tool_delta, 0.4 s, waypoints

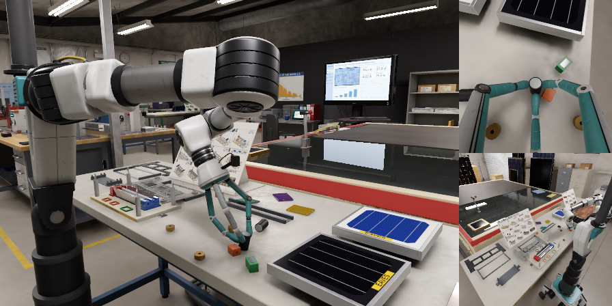R 24 341 724, 43 85 -31, -82 22 -53, 23, tips 0 -19 199, 17 10 199, -13 8 198. Base. Camera 374, 0 18 98, 100 2 0

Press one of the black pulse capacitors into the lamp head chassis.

R495503499502502503486t500504499i497494499m500500500 B500500500
